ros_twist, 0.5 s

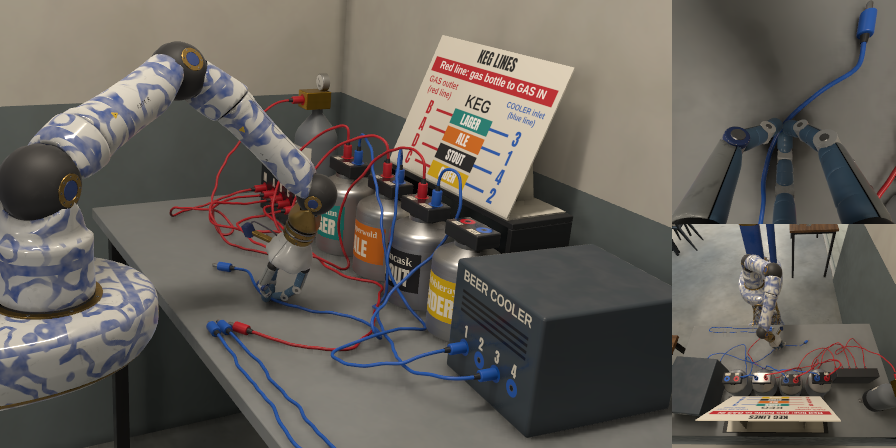R 515 218 778, -15 38 -91, 93 38 1, 2, tips 0 -11 148, 5 4 147, -7 6 146. Base. Camera -122 -1206 1478, 45 83 -33, 89 -46 6

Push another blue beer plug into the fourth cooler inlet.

twist: {linear: {x: 0.000, y: 0.000, z: 0.000}, angular: {x: 0.00, y: 0.00, z: 0.00}}
gripper: {position: 0.024}
thumb: {thumb_x: 0.000, thumb_y: -0.026, thumb_z: 0.002}
index: {index_x: 0.028, index_y: 0.017, index_z: 0.004}
middle: {middle_x: -0.023, middle_y: 0.013, middle_z: 0.004}
cmd_vel: {linear: {x: 0.000, y: 0.000}, angular: {z: 0.000}}
